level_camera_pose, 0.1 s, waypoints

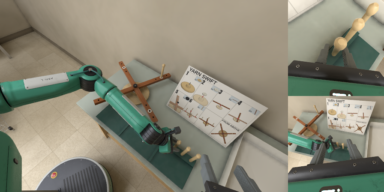R 163 287 34, 24 64 73, 95 0 -30, 56. L 191 696 184, 68 73 -4, -7 0 -100, 36. Base. Camera 779, 3 82 58, 100 -4 0
R541572259524564573595500470056 L548674296568573496493500400036 B500500500

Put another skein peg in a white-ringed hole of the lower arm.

R541572259523564573595500470056 L548674296569572496494500400036
